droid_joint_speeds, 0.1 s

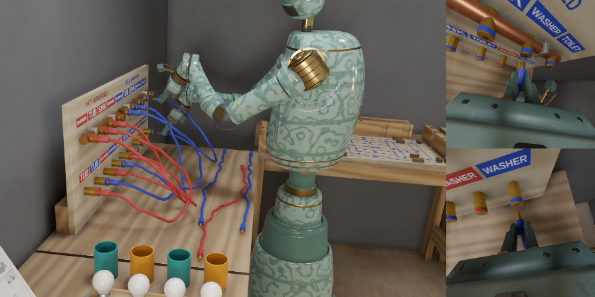R joints 38 19 -37 89 46 -95 64, 583 -173 912, 51 1 -86, 0 -100 -1, 15. L joints 54 -9 -42 83 46 -101 89, 579 -91 1076, 59 -33 -74, 0 -91 41, 15. Torso joints 394. Base. Camera 182 1607 1460, 8 -94 -32, -99 -10 6

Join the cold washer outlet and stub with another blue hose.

[-0.02, 0.04, -0.01, 0.01, -0.08, 0.14, -0.05, 1.00, 0.07, -0.03, 0.01, -0.12, 0.00, 0.06, -0.04, 1.00, 0.000, 0.000, 0.000, 0.00]
